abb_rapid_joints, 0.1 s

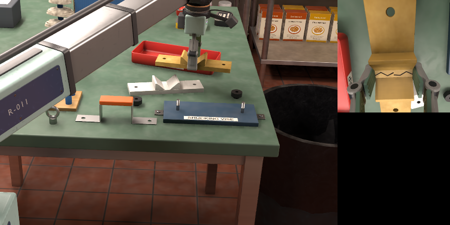R joints 33 98 186 186 0 -99 -115, 736 -452 78, 0 0 -100, -99 15 0, 53. Torso joints 554. Base. Camera -663 -397 653, 89 0 -46, 2 -100 4
MoveAbsJ [33.4,98.4,185.6,185.5,0.0,-98.6,-115.0], vmax, fine, tool0;
g_MoveTo 53.3;
Set_torso [553.9];
Set_base [0.0,0.0,0.0];

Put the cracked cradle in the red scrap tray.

MoveAbsJ [30.1,98.1,207.4,207.4,0.0,-97.8,-108.2], vmax, fine, tool0;
g_MoveTo 43.5;
Set_base [0.0,0.1,0.0];
